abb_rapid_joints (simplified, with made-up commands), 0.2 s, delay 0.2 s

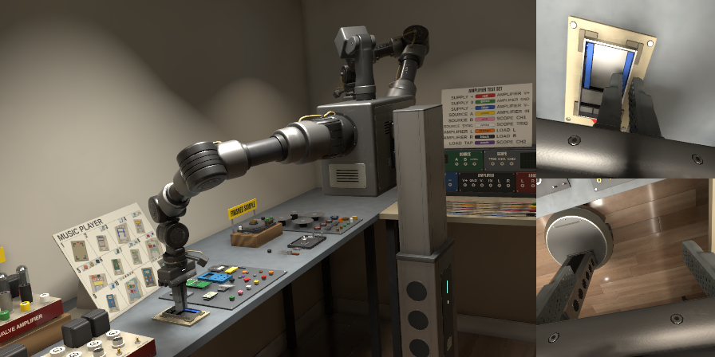R joints 9 135 5 128 -69 43 135, 305 -465 436, 0 0 -100, 0 -100 0, 110. L joints 88 71 -119 96 -59 -4 117, 407 544 43, 0 0 -100, -4 100 0, 9. Torso joints 790. Base. Camera -643 1603 623, 55 -82 -16, -83 -55 -9
T_ROB_R: MoveAbsJ [9.0,135.0,5.2,128.5,-68.9,43.1,135.3], v10, fine, tool0;
T_ROB_R: g_MoveTo 110.0;
T_ROB_L: MoveAbsJ [87.9,71.1,-118.9,96.3,-59.4,-4.0,116.5], v10, fine, tool0;
T_ROB_L: g_MoveTo 9.0;
Set_torso [790.4];
Set_base [0.0,0.0,0.0];

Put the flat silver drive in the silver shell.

T_ROB_L: MoveAbsJ [87.8,70.7,-118.7,97.1,-59.6,-4.5,117.7], v20, fine, tool0;
T_ROB_L: g_MoveTo 9.5;
Set_base [0.2,0.0,0.0];
